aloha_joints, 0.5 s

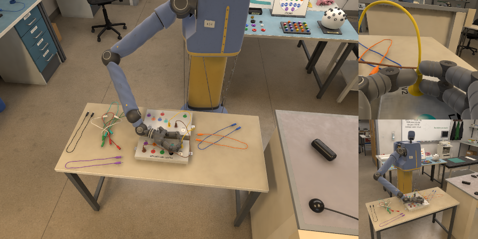R joints 40 58 -68 89 -11 40 138, 790 -226 63, 31 94 -14, 95 -31 2, 2, tips 0 -13 160, 15 10 160, -15 12 162. Torso joints 725. Base. Camera 1591 -226 1249, -64 -1 -77, -1 100 0
[0.695, 1.008, -1.190, 1.554, -0.190, 0.700, 2.410, 0.01, 0.000, -0.013, 0.160, 0.015, 0.010, 0.160, -0.015, 0.012, 0.162, 0.725, 0.000, 0.000, 0.000]

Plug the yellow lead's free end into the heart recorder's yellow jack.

[0.696, 1.019, -1.189, 1.564, -0.195, 0.695, 2.412, 0.12, 0.000, -0.020, 0.159, 0.015, 0.019, 0.160, -0.015, 0.019, 0.160, 0.725, 0.000, 0.000, 0.000]
